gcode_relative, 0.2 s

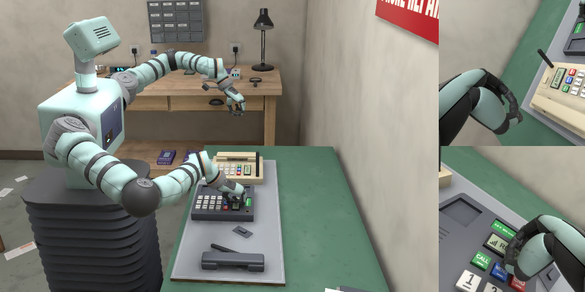R 508 -93 42, 3 22 -98, 100 -8 1, 0, tips 15 32 89, 16 42 90, 6 37 62. L 493 254 215, 0 0 -100, -91 42 0, 0, tips 14 -33 90, 16 -43 91, 6 -37 57. Base. Camera 578 -1141 756, -10 90 -43, 99 10 -3

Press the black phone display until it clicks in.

T1 G91 G1 X0.2 Y0.1 Z4.4
